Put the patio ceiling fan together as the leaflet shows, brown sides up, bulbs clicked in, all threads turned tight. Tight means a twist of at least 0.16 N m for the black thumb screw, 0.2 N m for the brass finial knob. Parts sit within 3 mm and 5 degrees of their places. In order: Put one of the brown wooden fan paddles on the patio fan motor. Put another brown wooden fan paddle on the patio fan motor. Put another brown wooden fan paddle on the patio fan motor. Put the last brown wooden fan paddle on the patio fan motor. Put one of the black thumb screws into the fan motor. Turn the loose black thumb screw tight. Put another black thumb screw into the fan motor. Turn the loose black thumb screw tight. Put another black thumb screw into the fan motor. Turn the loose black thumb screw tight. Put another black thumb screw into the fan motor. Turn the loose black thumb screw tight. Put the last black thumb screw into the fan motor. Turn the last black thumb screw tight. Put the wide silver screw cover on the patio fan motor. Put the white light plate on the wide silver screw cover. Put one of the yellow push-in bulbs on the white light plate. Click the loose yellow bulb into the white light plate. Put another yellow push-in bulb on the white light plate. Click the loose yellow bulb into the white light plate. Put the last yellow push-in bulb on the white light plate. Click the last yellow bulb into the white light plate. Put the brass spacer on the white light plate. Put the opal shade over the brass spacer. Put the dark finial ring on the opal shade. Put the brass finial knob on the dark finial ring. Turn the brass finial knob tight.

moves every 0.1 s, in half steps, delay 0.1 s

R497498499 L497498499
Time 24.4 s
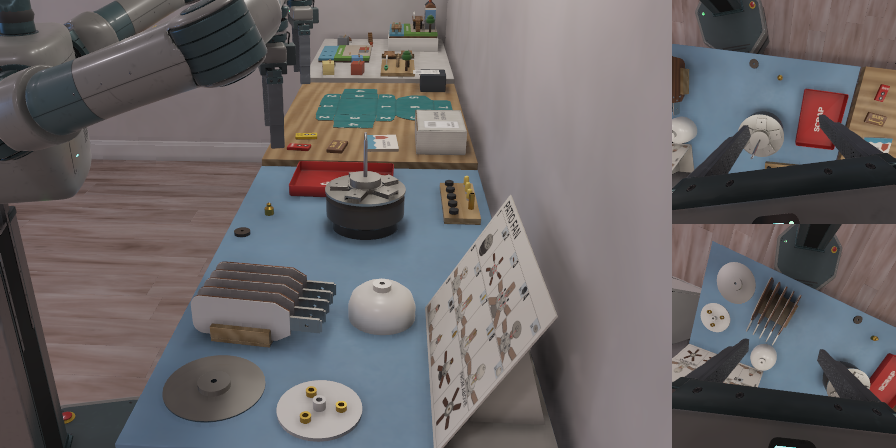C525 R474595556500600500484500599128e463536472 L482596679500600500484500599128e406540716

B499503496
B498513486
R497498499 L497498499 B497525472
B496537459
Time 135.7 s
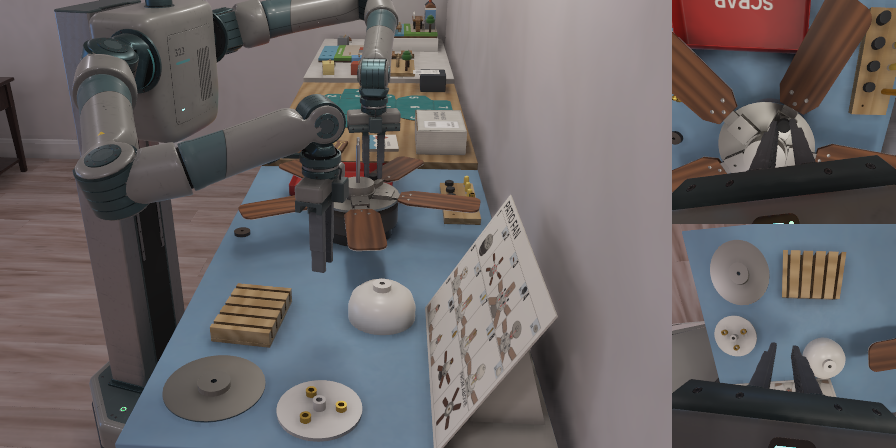C525 R496643515500600500532500595028e414593498 L527658659500600500600500507021e530556737

L495498503500452500512
L495498503501404502500
L495498503501368502500
L499498503500354500500e501502497
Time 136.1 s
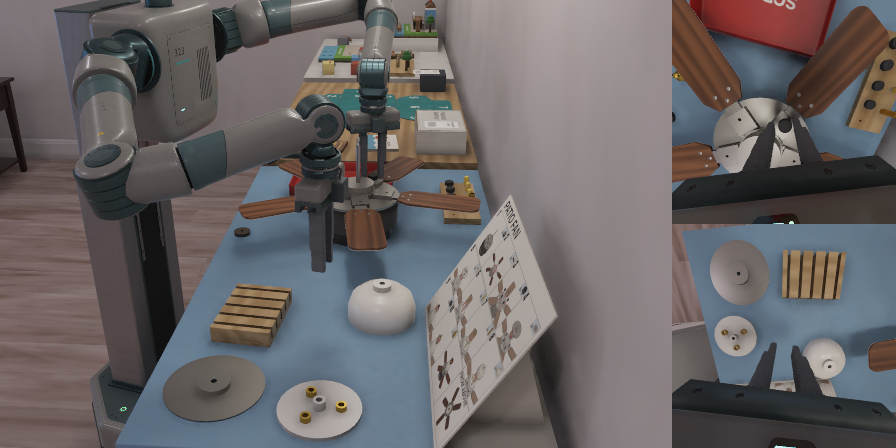C525 R495643515500600500532500595028e414593498 L527657659500600500593500536033e530556737

L501498502500350500500
L500498500500350500500
L498498501500350500500e502506499
L498498501500350500500
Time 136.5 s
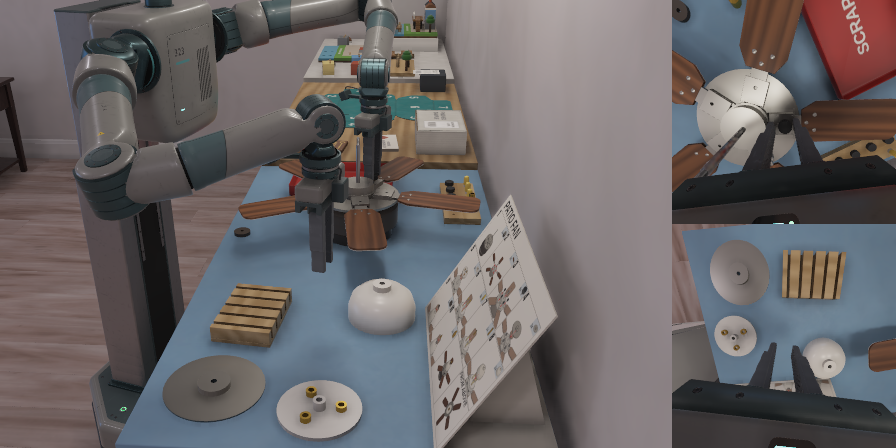C525 R496643515500600500532500595028e414593498 L527657659500600500536500593033e530557738

L499498503500350500500e501502497
L499500503500348500500
L499500503500348500500e500498496
L498498501500350500500
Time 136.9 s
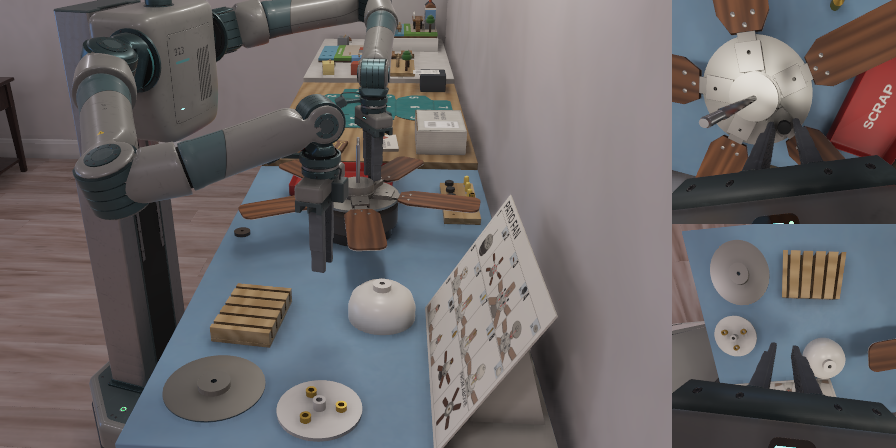C525 R496643515500600500532500595028e414593498 L527657659500600500453500588033e530557738

L498498501500350500500
L498498501500350500500e501502502
L499498503500348500500
L499498503500350500500
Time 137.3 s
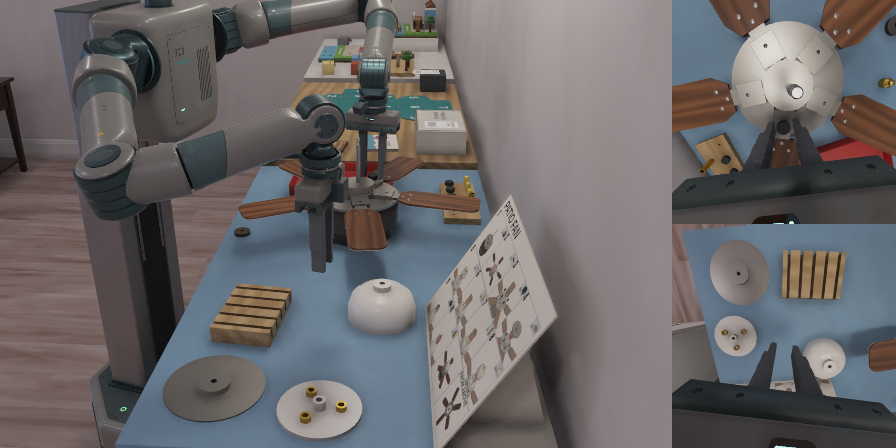C525 R496643515500600500532500595028e414593498 L527657659500600500403500523033e530557738

L498498501499350498500e501504497
L498500501499350498500
L499500503500348500500e501502497
L499498503500348500500
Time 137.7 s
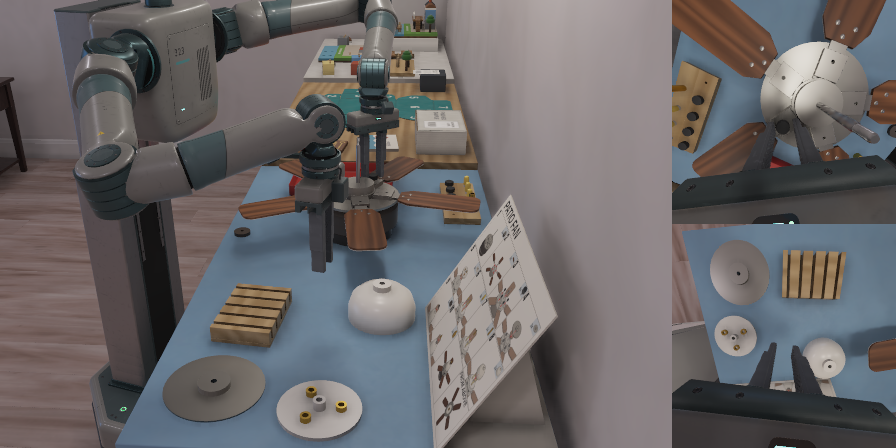C525 R496643515500600500532500595028e414593498 L527657659500600500419500442033e530558738

L499498503500350500500
L497498504500350500500e501506497
L497500504500350500500
L498498501500350500500e501502497
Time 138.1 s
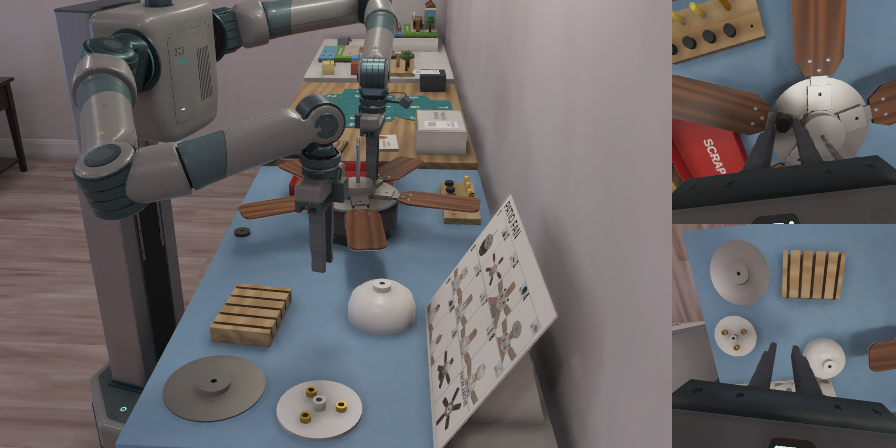C525 R496643515500600500532500595028e414593498 L527657659500600500490500401033e530559738

L498498501500350500500
L498498501500348500500e501502497
L498498501500350500500
L499498503500382500500
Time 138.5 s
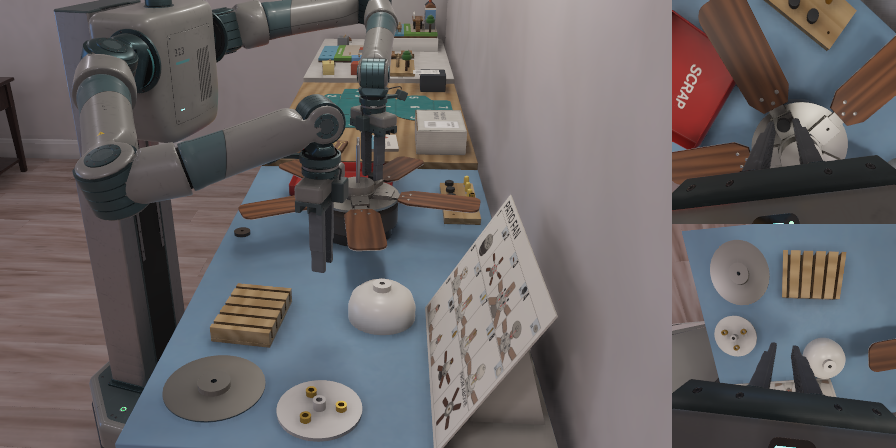C525 R496643515500600500532500595028e414593498 L527657659500600500568500427033e530559738

L499498503500430500467
L499500503500502500500e501500493
L496500502500570500500e501496493
L496500502500618500500
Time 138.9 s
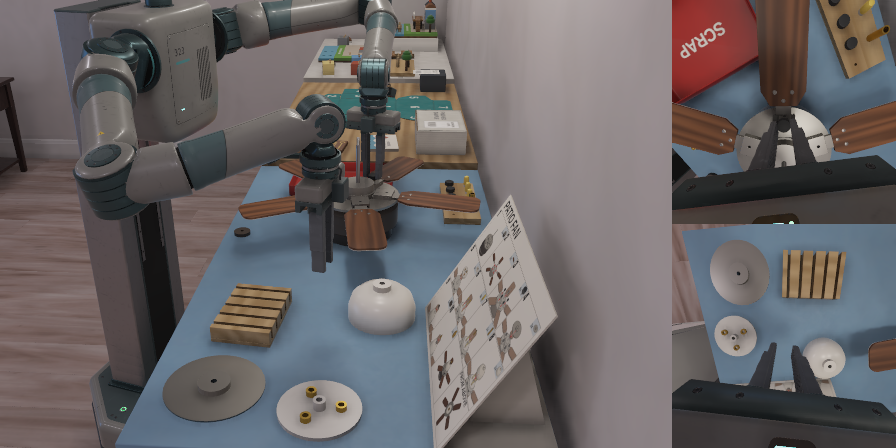C525 R496643515500600500532500595028e414593498 L527657659500600500588500453023e530559739

L496500502500640500500
L498500501500648500500e501496497
L498500501500650500500
L498500501500650500500
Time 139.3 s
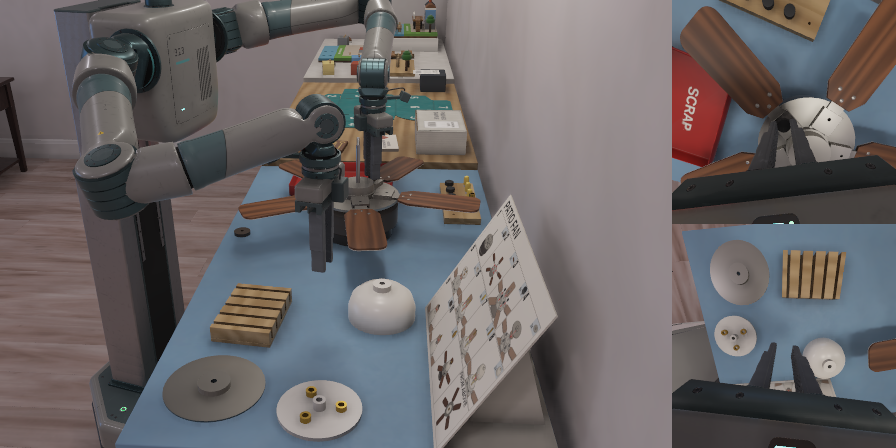C525 R496643515500600500532500595028e414593498 L527657659500600500530500405023e530559738

L500500500500650500500e501496497
L499500498500650500500
L499498498500652500500
L499498498500652500500e502500495
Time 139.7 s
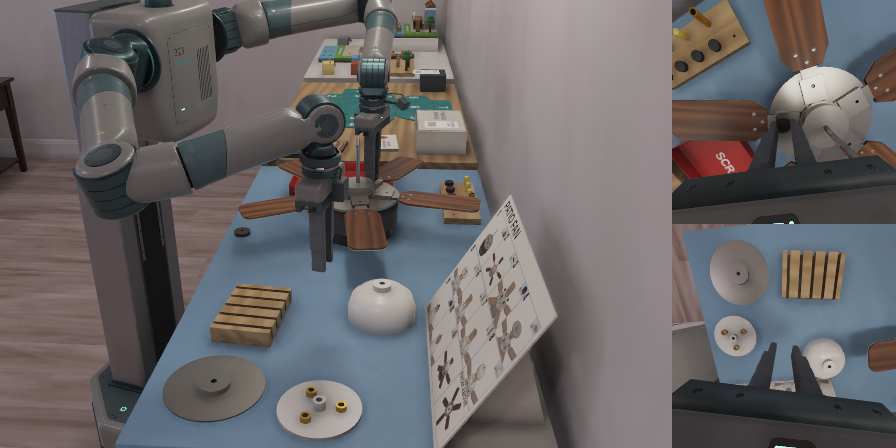C525 R496643515500600500532500595028e414593498 L527657660500600500449500414023e530558738

L498498496500652500500
L498498496498650501500e501498493
L497498495498650501500
L496498495498652501500e501500497
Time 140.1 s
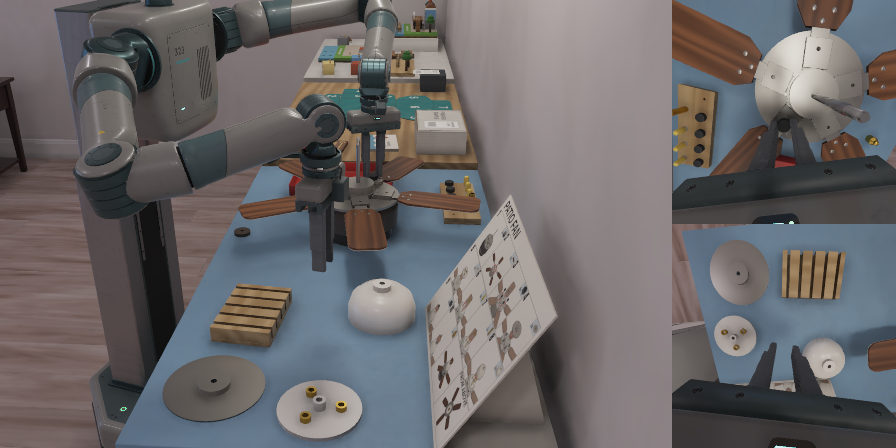C525 R496643515500600500532500595028e414593498 L527657660500600501402500482023e530558738

L496498495498652501500
L496498495498652501500e501500497
L494498496498650501500
L493498494498650501500e501500493
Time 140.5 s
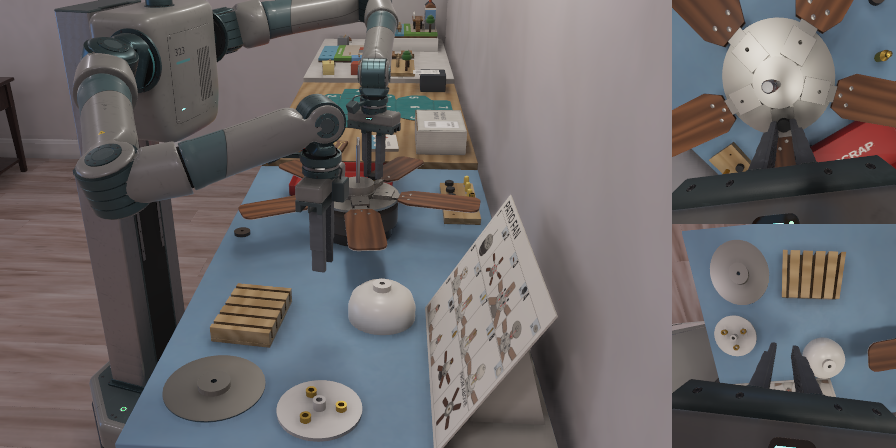C525 R496643515500600500532500595028e414593498 L527657660500600501422500562023e530557738

L492498497499652503500e501500493
L492498497499652503500
L492498497499652503500e501500493
L492498497501650502500
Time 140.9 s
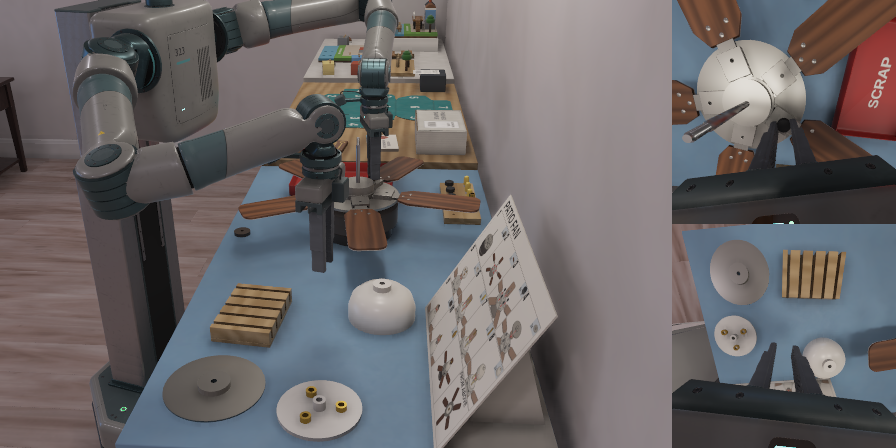C525 R496643515500600500532500595028e414593498 L528657659501600500496500600023e530557738

L491498500501650502500
L491498500501652502500e502502495
L491498500501652502500e502500495
L492498502501652502500e501496493
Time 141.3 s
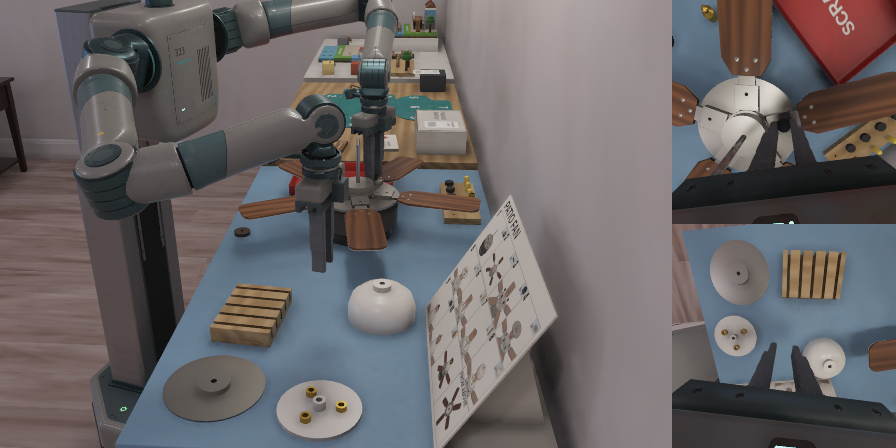C525 R496643515500600500532500595028e414593498 L528657659501600500572500569023e530557738

L494498501501630502500e501496493
L495498503501584502500
L495498503502542499500
hold
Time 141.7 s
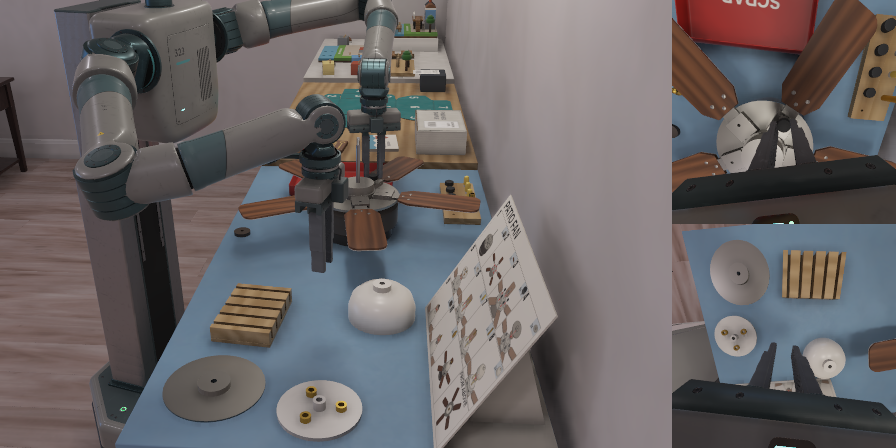C525 R496643515500600500532500595028e414593498 L527657659500600500599500511023e530556737

hold
hold
L495498503500452500510
L495498503500404500500
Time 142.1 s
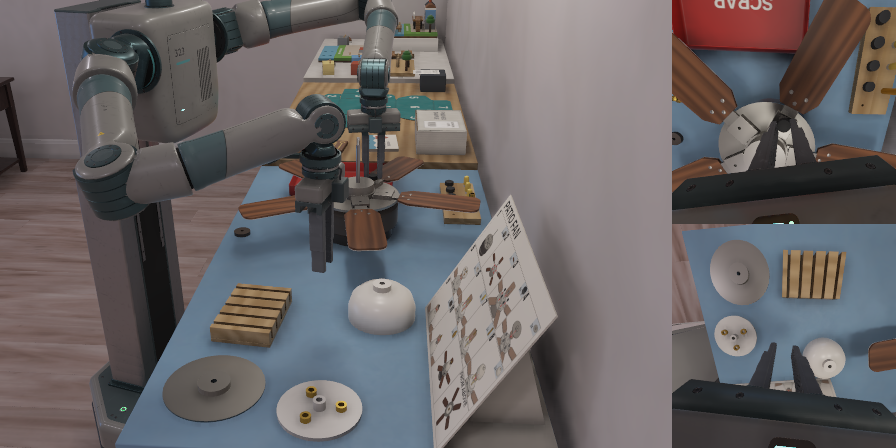C525 R496643515500600500532500595028e414593498 L527657659500600500600500508023e530556737

L495498503500368500500e502506495
L499498503500356500500
L501498502500352500500e501498493
L501500502500350500500
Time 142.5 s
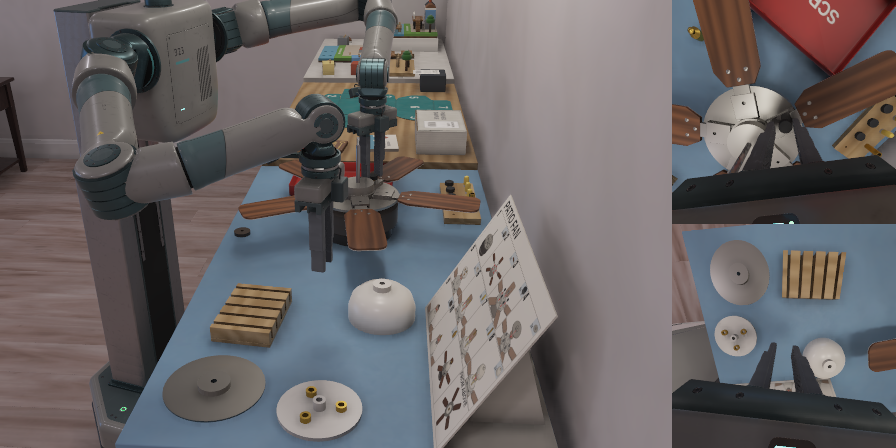C525 R495643515500600500532500595028e414593498 L527657659500600500571500570033e530557737

L498498501500348500500
L498498501500348500500e502506499
L498498501498350501500
L498498501498350501500e500502500
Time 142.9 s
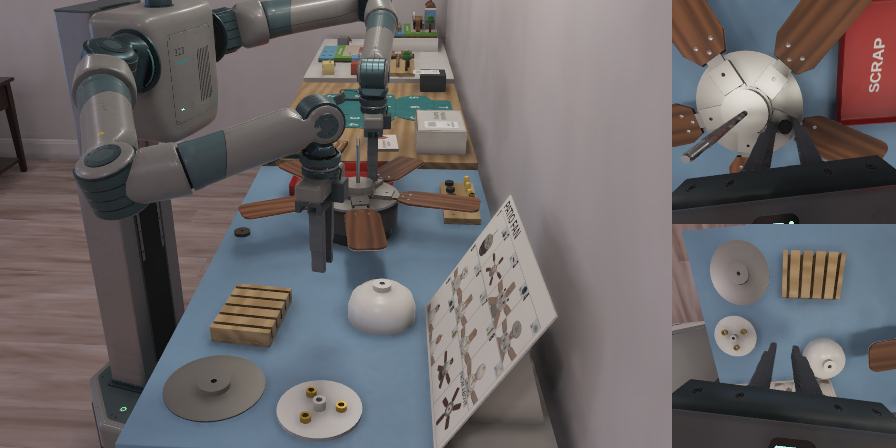C525 R496643515500600500532500595028e414593498 L527657659500600501494499600033e530557737

L499500503500350500500
L499498503500350500500
L498498501500350500500e501502497
L498498501500350500500
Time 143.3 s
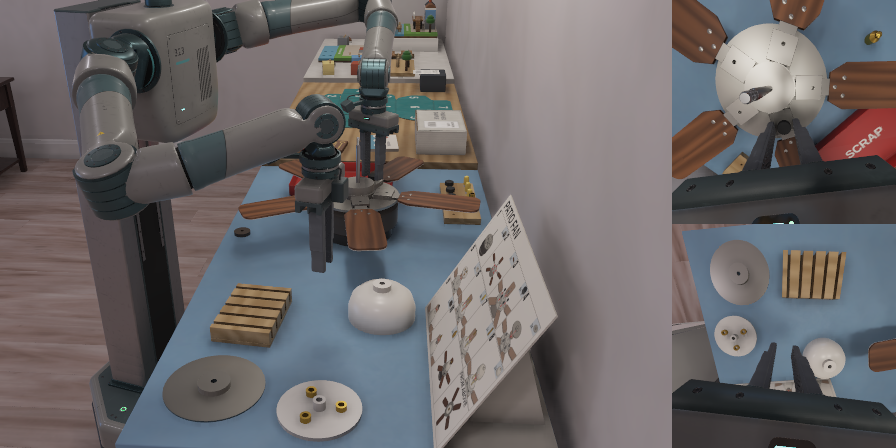C525 R496643515500600500532500595028e414593498 L527657659500600500421500561033e530557738

L499498503500348500500
L499498503500356500500e500500500
L499500503500396500500
L499500503500450500467
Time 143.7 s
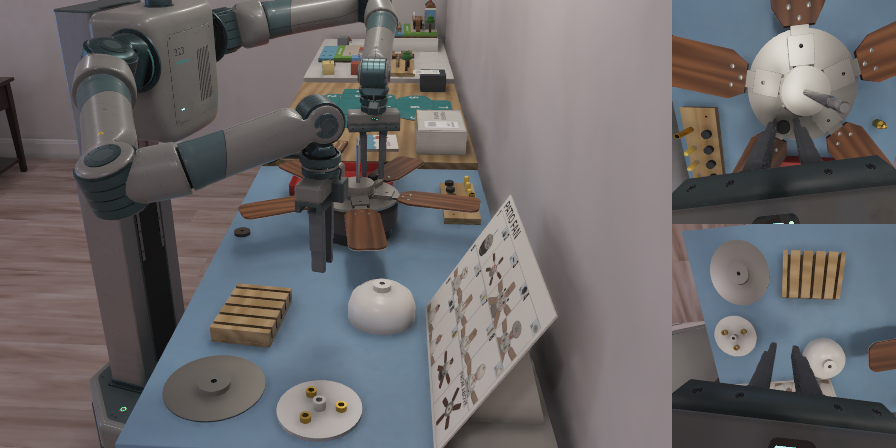C525 R496643515500600500532500595028e414593498 L527657659499600500401499483033e530558738

L498498501499524498500
L496498500500586500500
L496498500500626500500e502500499
L496498500500644500500
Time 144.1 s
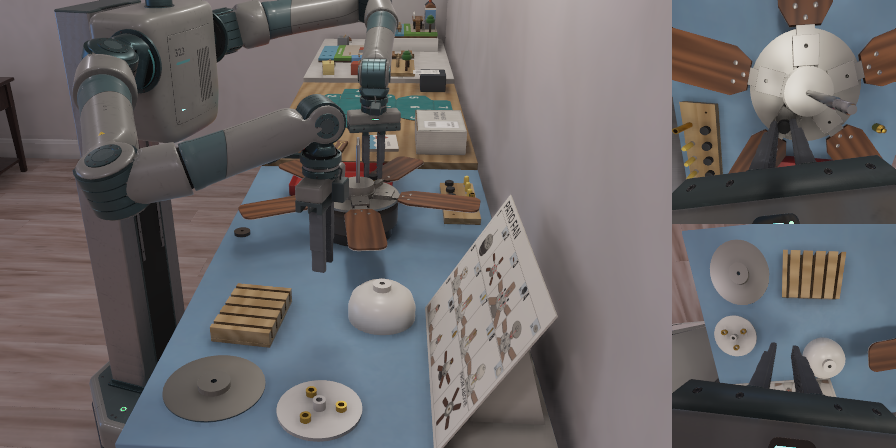C525 R496643515500600500532500595028e414593498 L527658659500600500400500496022e530558738

L496498500500652500500e502500495
L496498500500654500500
L496498500498654501500e500496496
L496498500498652501500
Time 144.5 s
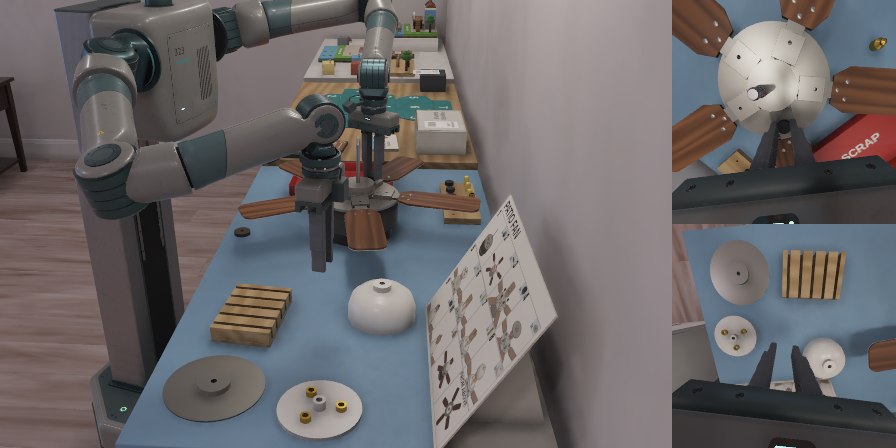C525 R496643515500600500532500595028e414593498 L527658659500600500430500572021e530557738

L497498499498652501500
L497498499500652500500e501498497
L497498499500652500500
L497496499500652500500
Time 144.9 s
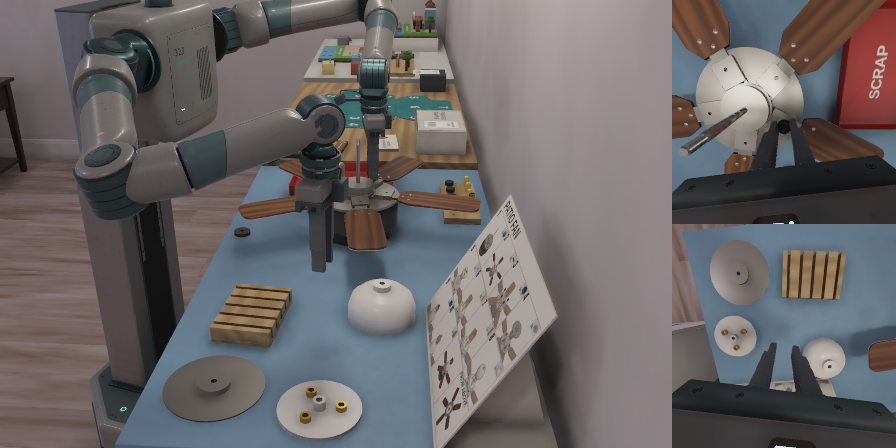C525 R496643515500600500532500595028e414593498 L527658659500600500507500600021e530557738

L497496499500654500500e501496493
L497498499500656500500
L496498497498656501500
L496498497498648501500e501502493
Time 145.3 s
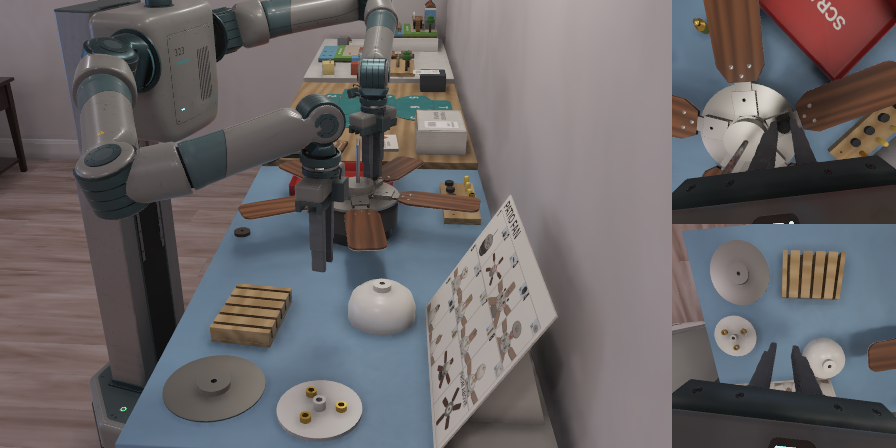C525 R496643515500600500532500595028e414593498 L527657660500600501579499561023e530556737

L496498497498608501500
L495500498500564500500
L496500500
hold
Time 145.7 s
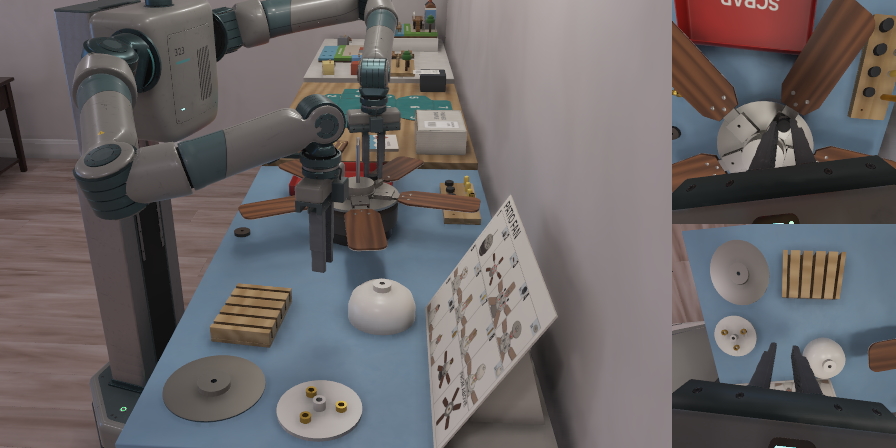C525 R496643515500600500532500595028e414593498 L527657659500600500599500510022e530556737

hold
hold
L496500502498502501517
hold
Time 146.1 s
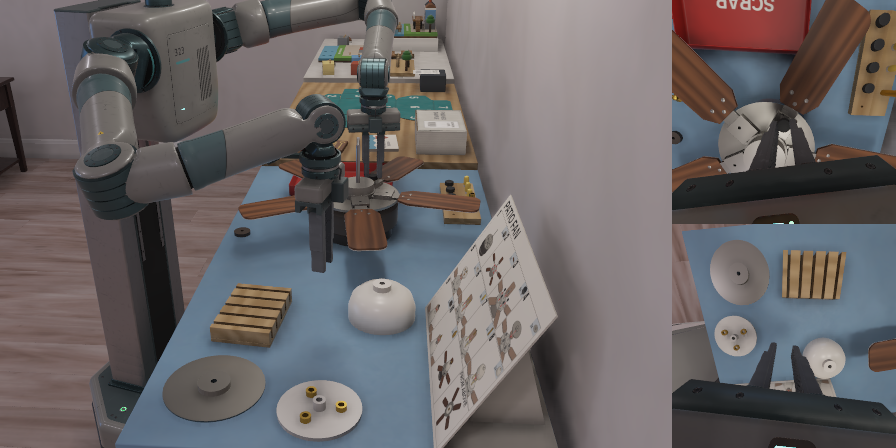C525 R496643515500600500532500595028e414593498 L527657659501600501600499508022e530556737

hold
L496498502500502500500
hold
hold
L501484502500498500500
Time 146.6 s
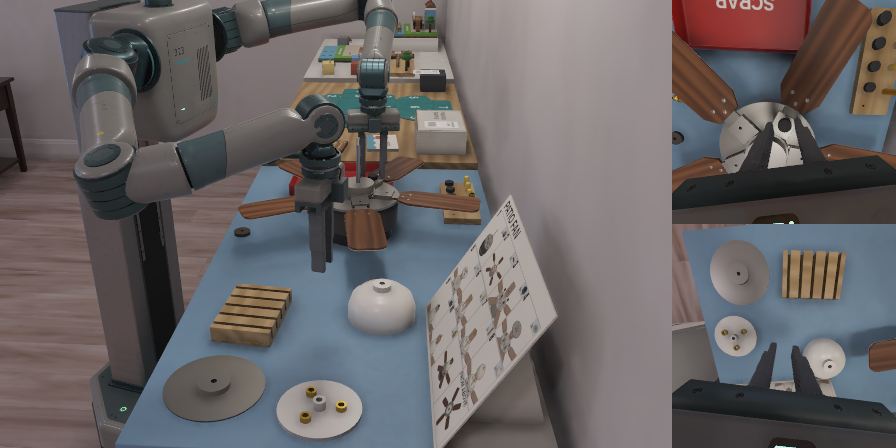C525 R496643515500600500532500595028e414593498 L527657659500600500600500507038e530556737

L506456504500492500500
L523442507500474500500
L548448513500446500500
L569468516500422500500e493486514
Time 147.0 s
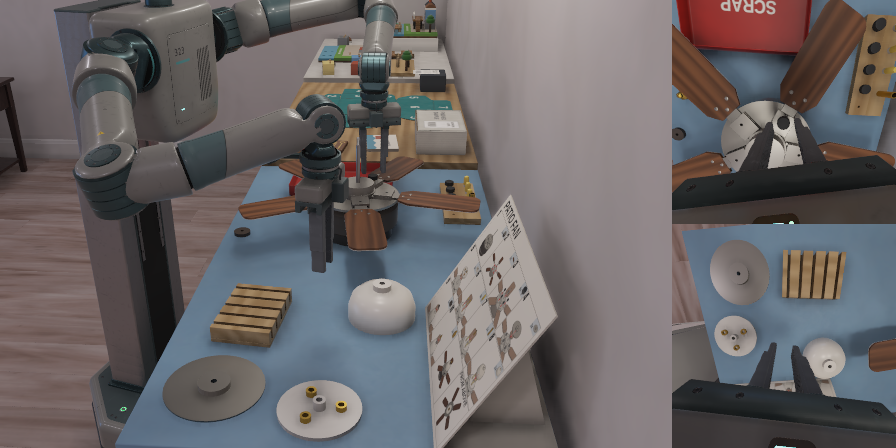C525 R496643515500600500532500595028e414593498 L528653659500600500599500511038e529554738

L582490519500408500500e497496508
L586506519500404500500e500504504
L587514521500402500500e503514501
L585520522500402500500e505518496
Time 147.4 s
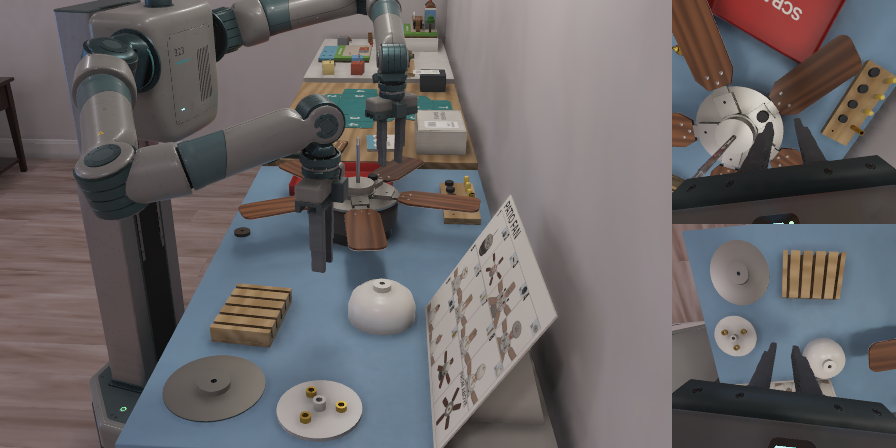C525 R496643515500600500532500595028e414593498 L540649662500600500583500555038e528552741

L585524522499402498500e506522490
L587528521501402497500e507520486
L587530521501402497500e509522481
L586532519500402500500e509526478
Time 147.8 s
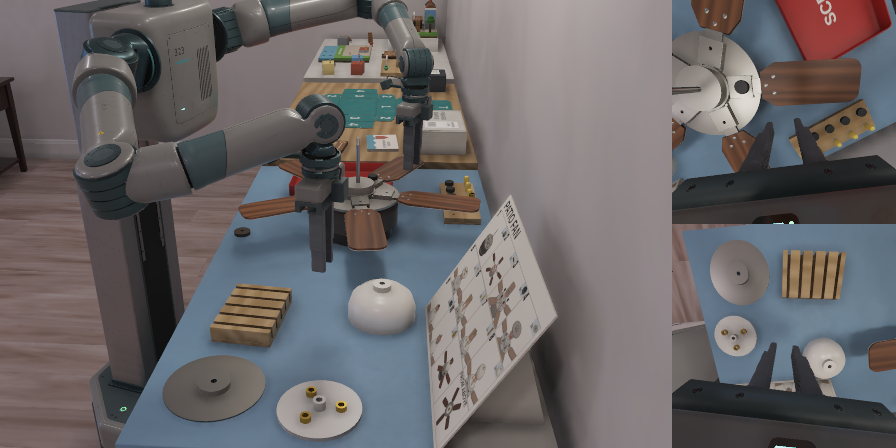C525 R496643515500600500532500595028e414593498 L555653665499600500541500591038e529555740

L586534519499402498500
L586538519499400498500
L587540521501400497500
L580544520499408498500
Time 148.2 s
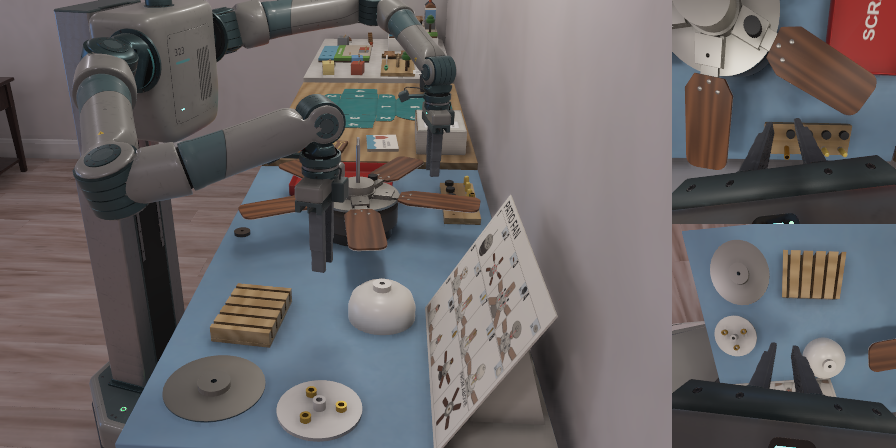C525 R496643515500600500532500595028e414593498 L569659668499600500486500599038e530559737

L570544518499420498500
L551536514499440498500
L530520508
L512508503
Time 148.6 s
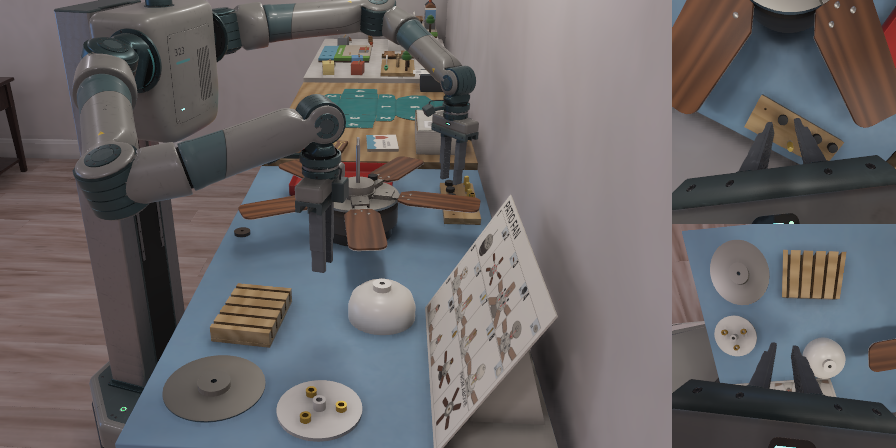C525 R496643515500600500532500595028e414593498 L581666671499600500442500581038e532565733

hold
hold
hold
L498520501e505512482
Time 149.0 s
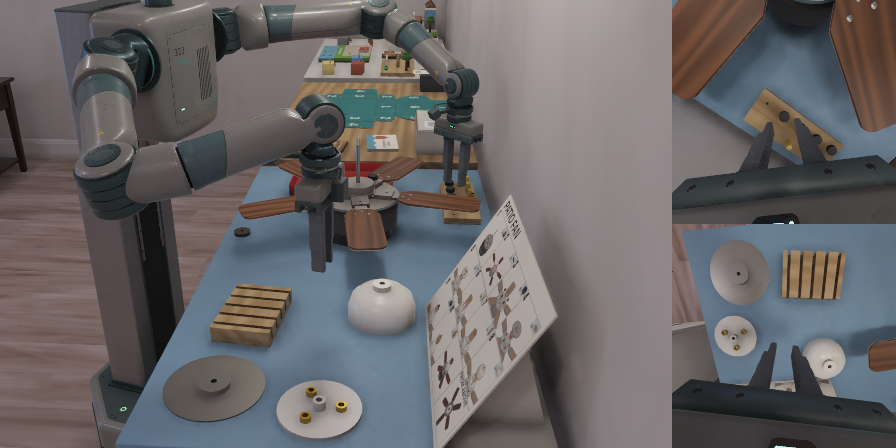C525 R495643515500600500532500595028e414593498 L583668671500600500437500578038e532566732

L499542503502498499500
L497562504
L498568501
L498560501
